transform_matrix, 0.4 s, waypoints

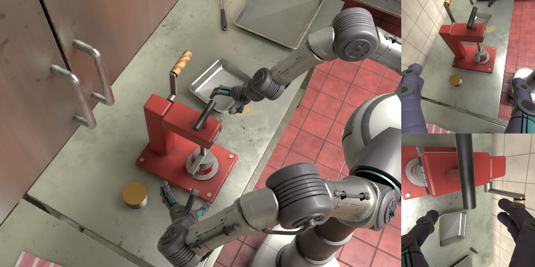R 426 43 410, 58 15 -80, 80 8 59, 58, tips 0 -35 96, 8 34 97, -8 34 97. L 326 352 535, 42 -66 -63, -91 -29 -30, 83, tips 0 50 96, 8 -49 97, -8 -49 97. Camera 127 614 1403, 26 -41 -88, -83 -56 2
right matrix: -0.153 0.800 0.580 0.426 0.985 0.077 0.154 0.043 0.079 0.595 -0.800 0.410; gripper: 0.058; thumb: 0.000 -0.035 0.096; index: 0.008 0.034 0.097; middle: -0.008 0.034 0.097
left matrix: -0.020 -0.908 0.418 0.326 -0.697 -0.287 -0.657 0.352 0.717 -0.304 -0.628 0.535; gripper: 0.083; thumb: 0.000 0.050 0.096; index: 0.008 -0.049 0.097; middle: -0.008 -0.049 0.097

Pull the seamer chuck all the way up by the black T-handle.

right matrix: -0.153 0.800 0.580 0.448 0.985 0.076 0.154 0.048 0.079 0.595 -0.800 0.382; gripper: 0.039; thumb: 0.000 -0.024 0.096; index: 0.008 0.024 0.097; middle: -0.008 0.024 0.097
left matrix: -0.020 -0.908 0.418 0.326 -0.697 -0.287 -0.657 0.351 0.717 -0.304 -0.628 0.535
